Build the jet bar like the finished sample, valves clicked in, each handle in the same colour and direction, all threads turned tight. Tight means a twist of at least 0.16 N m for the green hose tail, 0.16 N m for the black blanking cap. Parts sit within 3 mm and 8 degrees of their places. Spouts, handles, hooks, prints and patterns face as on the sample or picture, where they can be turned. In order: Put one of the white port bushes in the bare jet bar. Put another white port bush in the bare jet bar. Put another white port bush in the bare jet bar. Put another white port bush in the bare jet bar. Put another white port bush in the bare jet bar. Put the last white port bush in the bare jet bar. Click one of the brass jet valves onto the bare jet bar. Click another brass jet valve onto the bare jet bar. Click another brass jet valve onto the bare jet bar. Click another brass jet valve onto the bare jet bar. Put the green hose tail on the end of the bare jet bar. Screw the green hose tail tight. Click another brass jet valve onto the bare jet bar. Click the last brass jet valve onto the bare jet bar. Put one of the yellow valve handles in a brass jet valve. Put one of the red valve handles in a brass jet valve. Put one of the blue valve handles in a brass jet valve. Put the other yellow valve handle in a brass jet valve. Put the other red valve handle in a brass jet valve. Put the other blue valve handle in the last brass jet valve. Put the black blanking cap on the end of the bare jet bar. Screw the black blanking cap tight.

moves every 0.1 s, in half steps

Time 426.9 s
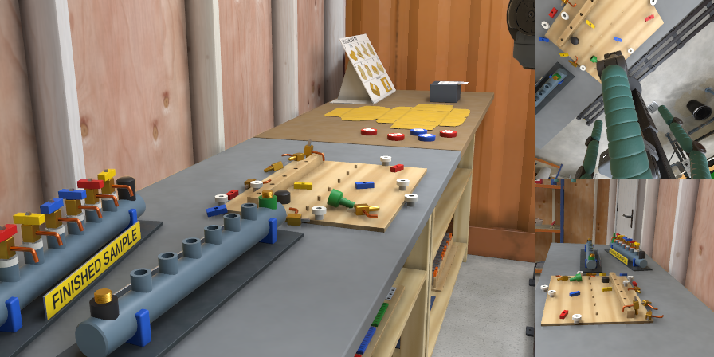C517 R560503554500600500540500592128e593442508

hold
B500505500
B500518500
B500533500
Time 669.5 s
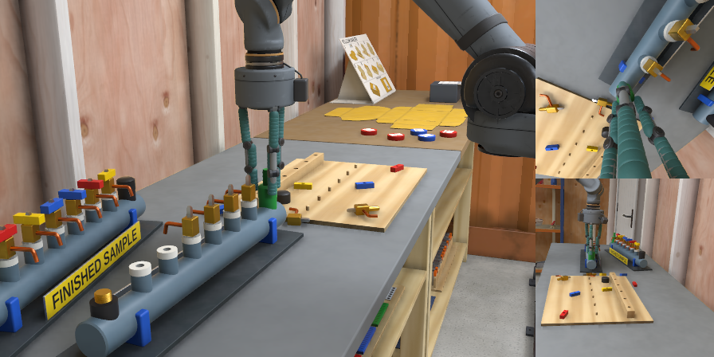C517 R496579507500600501436500423032e539478476

hold
hold
R500500500498504501512
hold
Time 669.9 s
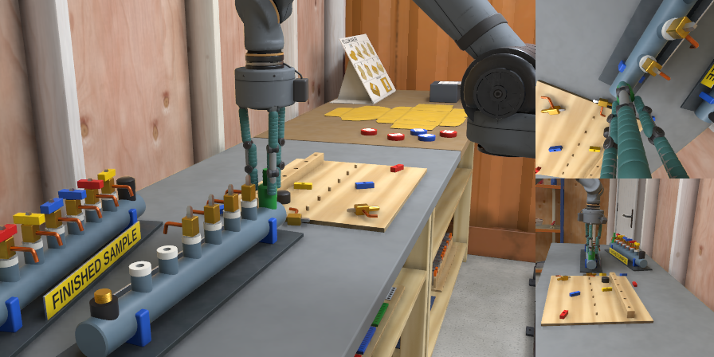C517 R496579507500600500434500425033e539478476

R500500500500504500500
hold
hold
hold
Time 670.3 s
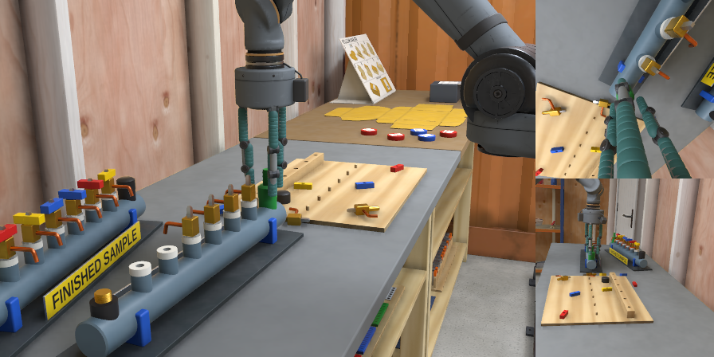C517 R496579507500600500433500426044e539478476

R502476499500498500500
R502452499500496500500
R503438503500490500500
R507442508502484499503
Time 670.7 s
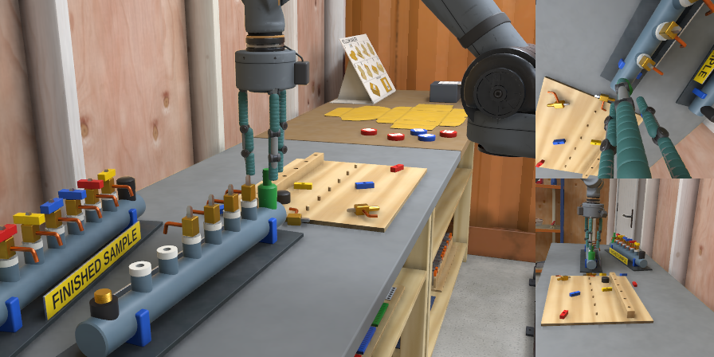C517 R497570507499600500436500423044e541475474

R512462519502474499503
R518482524502466499500
R521496527503464497500
R521502527503464497500
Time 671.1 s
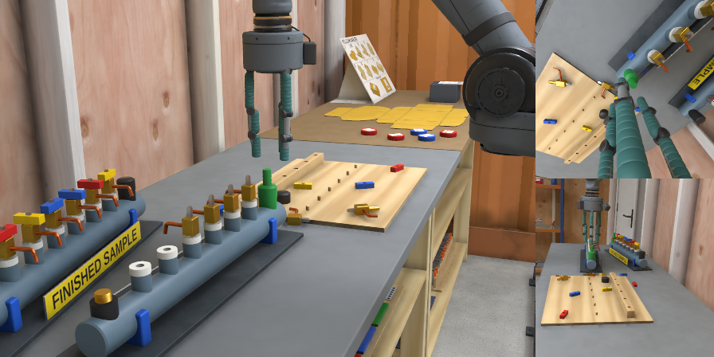C517 R500565512500600503455502411047e545474475

R520504525504462499500
R523506526504462499500
R520510525504462499500
R518514524503464497500
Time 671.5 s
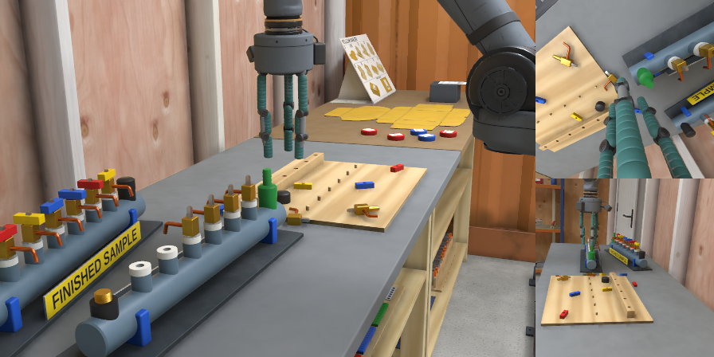C517 R505566518500600505483505402047e548474478

R514516519501464497500
R511520515503464497500
R510524512503464497500
R509526510503462497500
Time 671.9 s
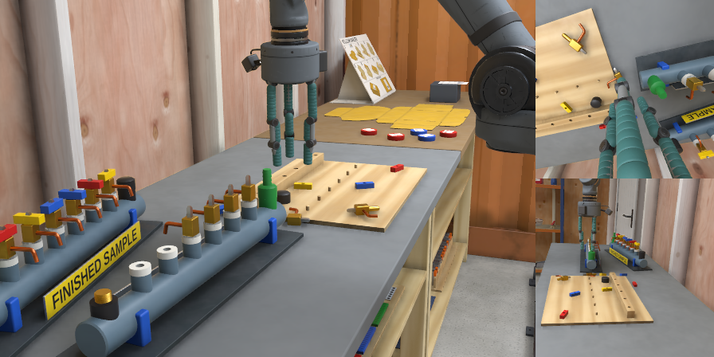C517 R508571521501600507511507401047e548475480

R507528508503464497500
R504528507503464497500
R504530505503464497500
R503534503503464497500
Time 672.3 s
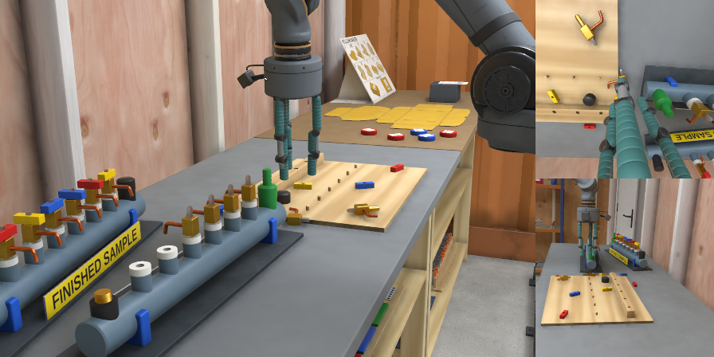C517 R509577523501600510539509408047e548476482

R503534501503464497500
R501534502503462497500
R501534502503462495500
R503532501503466495500
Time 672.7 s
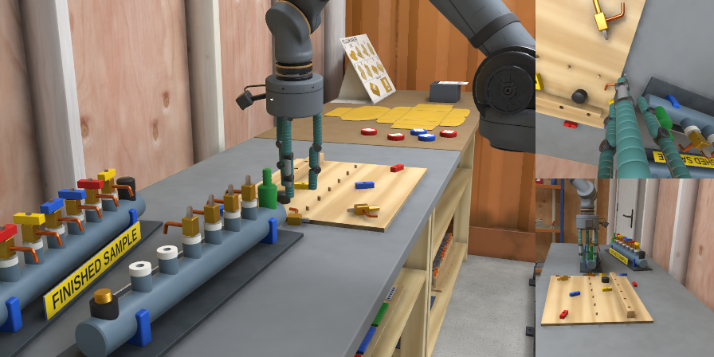C517 R509585523501599512564509424047e546478484

R501524502501474497500
R501516502501482497500
R501508502
R500502500500498500500
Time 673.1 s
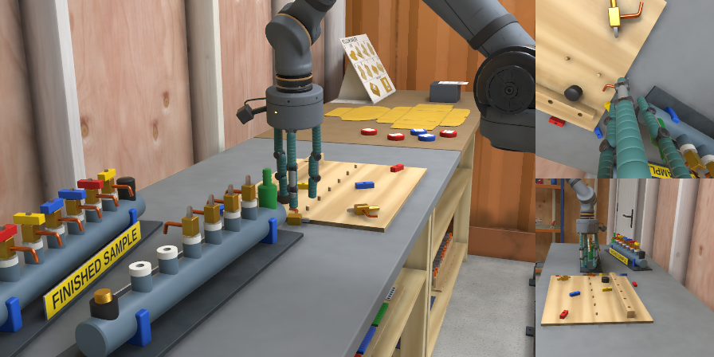C517 R509589524501599513575508434047e545480485

hold
hold
R500500500
hold
R500502500501498502500
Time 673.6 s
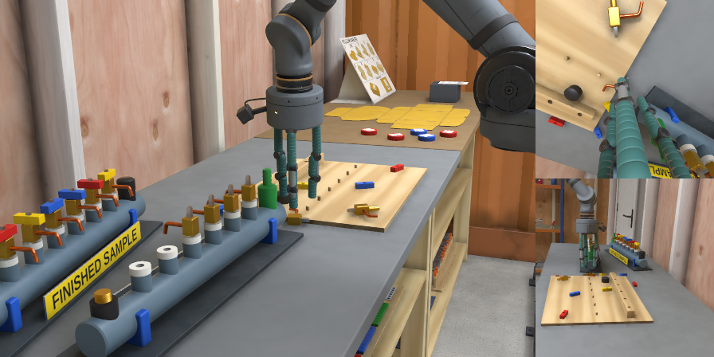C517 R509589524501599513575508434047e545480485

R501510502506496505500
R501518504509496508500
R499526504507496510500
R498532507507496508500
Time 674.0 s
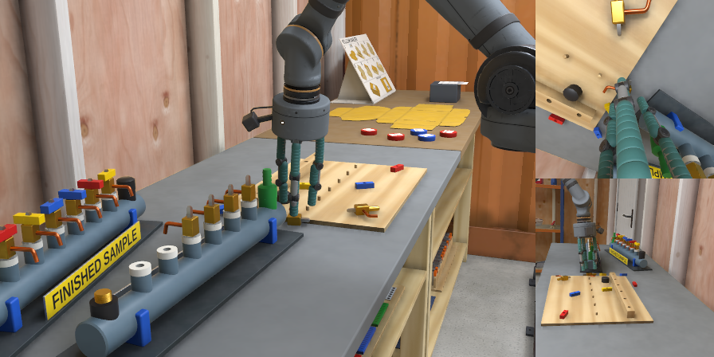C517 R509594525495598518576516437047e546479485

R498532507
R497528503
R499516503
hold
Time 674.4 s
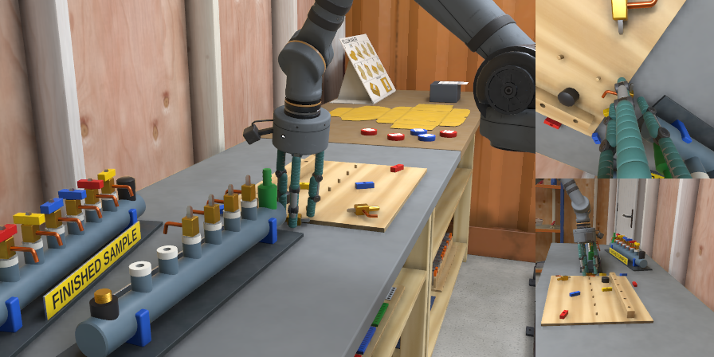C517 R509599526494598519576517438047e544482487

hold
R502500499500500500460
R499500498500500500460
R500500500500500500460
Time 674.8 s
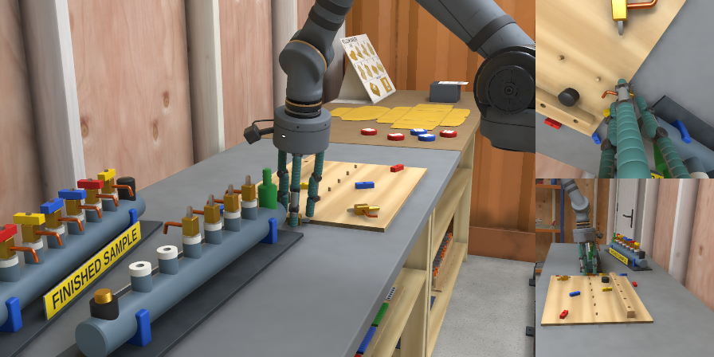C517 R509599525494598519576517438038e544482487

R500500500500500500460
R500500500500500500466
hold
hold
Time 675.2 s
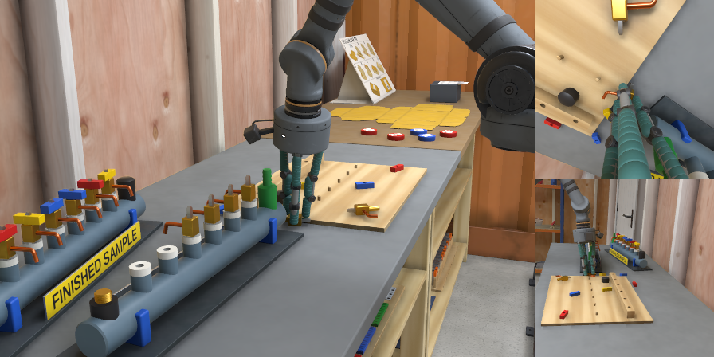C517 R509599525493598519576517438026e544482487

hold
hold
hold
R503476503500498500500
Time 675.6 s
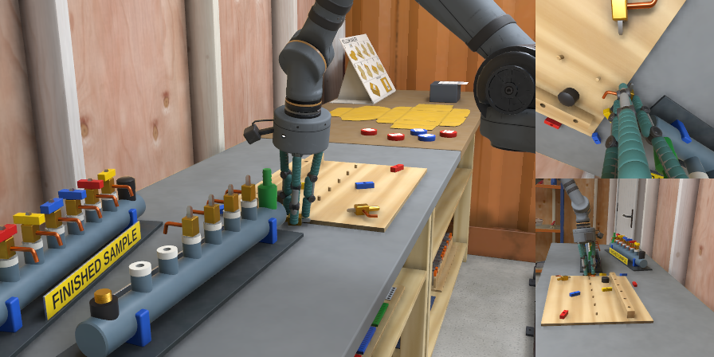C517 R509598525494598519577517438025e544482487

R507454508497494499500
R527444532494484495500
R548450552489474493500
R559470569487468492500
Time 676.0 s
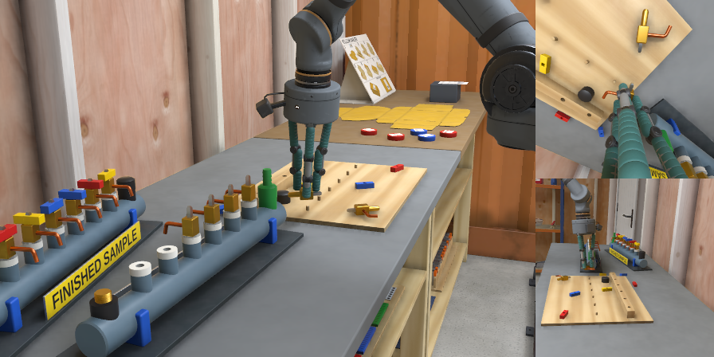C517 R516587534495599513585511449025e552478489

R563492575487466492500
R565510574487466492500
R564516572487468493500
R549518556491474497500
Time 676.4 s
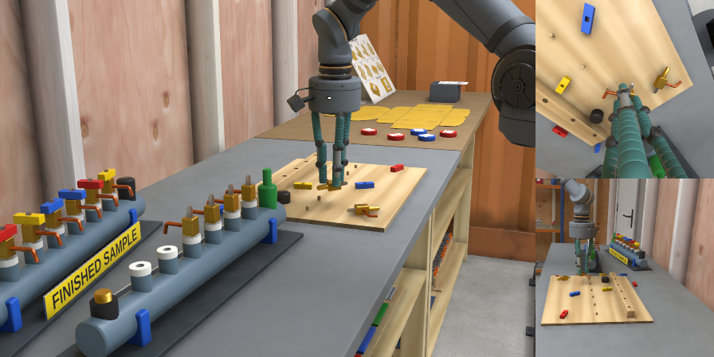C517 R530589549499600502596501471025e560486504

R532518536495482497500
R514510517
R504502505500496500500
hold
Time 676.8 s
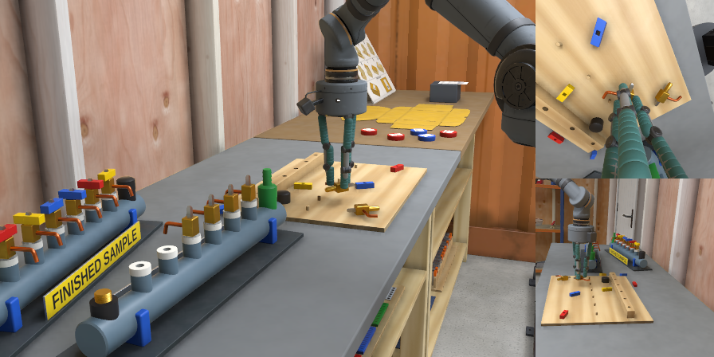C517 R533591553500600500597500477025e562490509

R502500499500500500500
R500500500
hold
R500502500
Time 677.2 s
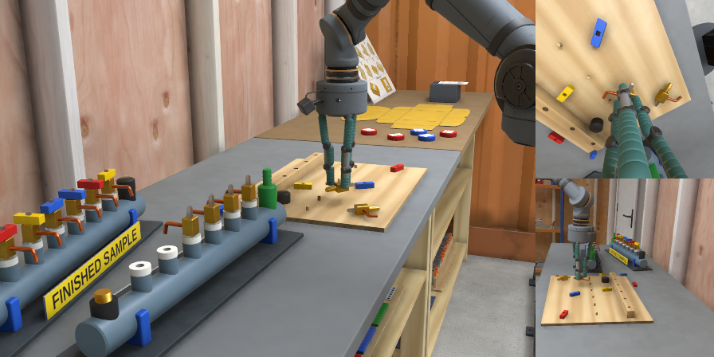C517 R533591553500600500597500477025e562490509

R500512500
R501522502
R499526503
R498522501
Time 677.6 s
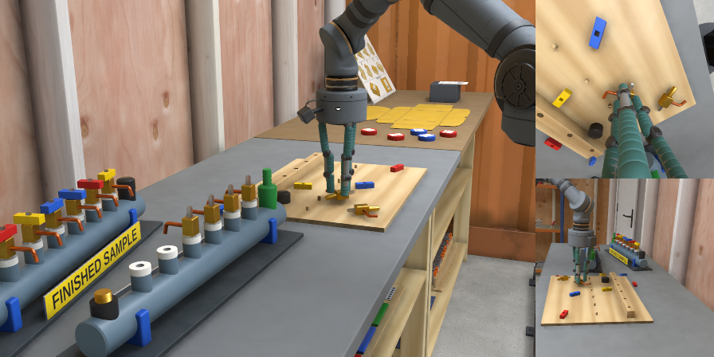C517 R533596553500600500597500477025e561493510

R500512500502498499500
R500504500
R500502500500500500500
hold
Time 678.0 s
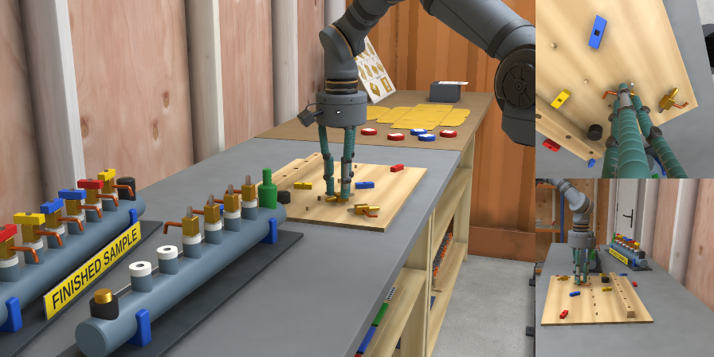C517 R533596553500600500597500477025e561493510

R500502500500500500510
R500502500500500500500
hold
hold
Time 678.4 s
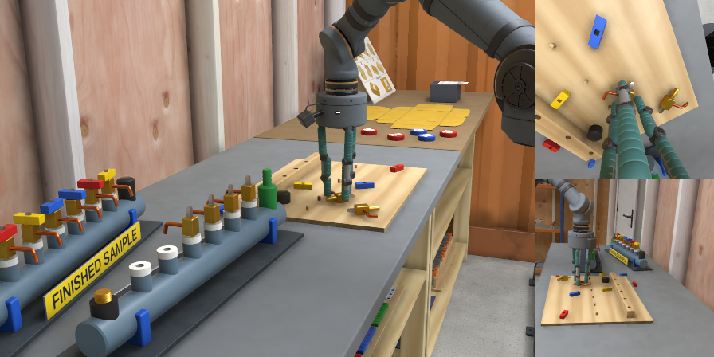C517 R533597553500600500597500477035e561493510

hold
R500500500
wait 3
R500484500499506504500
R503468501496514508497
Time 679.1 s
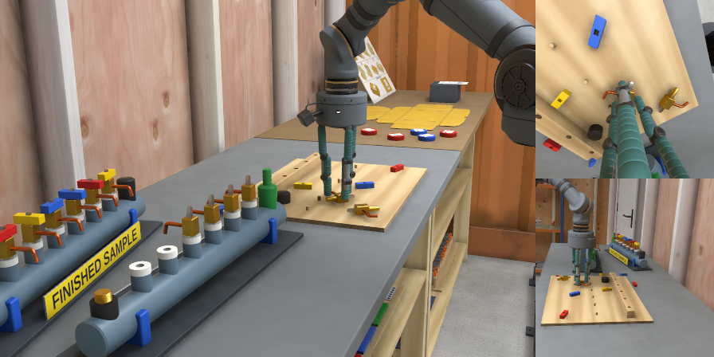C517 R533595553499600500597501476035e561492510

R509470501493522513500
R509482501493528517500
R508492500491532518500
R507494502488532516500e540498513
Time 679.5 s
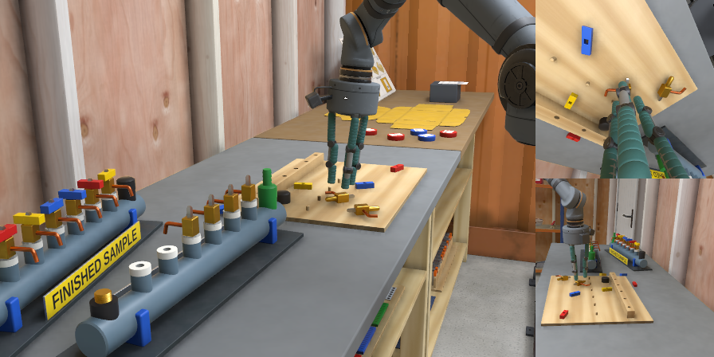C517 R534591553487599496589510456032e568489511

R509496501488530516500
R511498501486530517500
R509498501486530517500
R509500501486530515500
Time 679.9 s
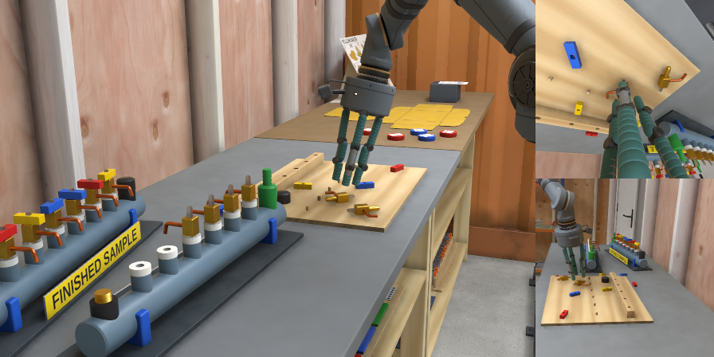C517 R536590553474596491575514436032e576489514

R509500501484530515500
R511500501483530514500
R511500501481528514500
R508502500481528514500
